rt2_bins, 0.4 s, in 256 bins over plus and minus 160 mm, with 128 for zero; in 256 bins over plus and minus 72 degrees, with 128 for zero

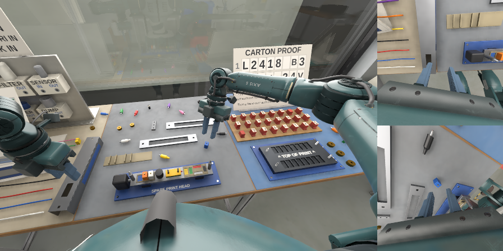R 481 -143 875, -32 19 -93, -79 -60 15, 31. L 345 290 924, 0 0 -100, -26 -96 0, 39. Base. Head -8 45. Camera 110 -11 1302, 70 -10 -71, -14 -99 0

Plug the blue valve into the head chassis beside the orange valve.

0 125 129 130 107 111 65 174 128 128 128 128 128 128 164 128 128 128 128 128
